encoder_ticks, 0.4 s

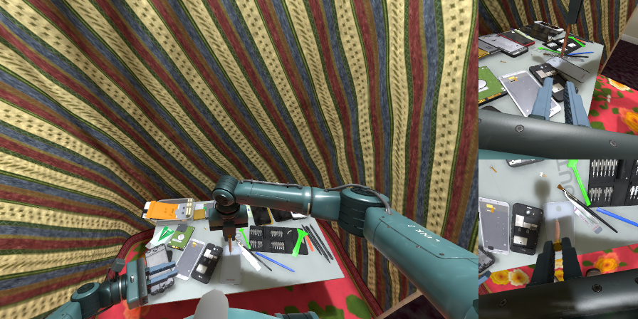R joints 61 14 -85 81 64 -85 67, 443 -18 390, -3 -1 -100, 0 -100 1, 12. L joints 4 41 -38 75 142 -51 59, 389 167 333, 33 -92 -21, -94 -34 0, 17. Torso joints 13. Base. Camera 115 -10 954, 79 -9 -61, -12 -99 0
2744,2204,1080,2965,2780,1086,2812,12,2094,2519,1617,2902,3669,1471,2715,17,13,0,0,2048

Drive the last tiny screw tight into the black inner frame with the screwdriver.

2750,2109,1062,2927,2777,1075,2871,0,2094,2518,1617,2901,3669,1470,2715,17,13,0,0,2048
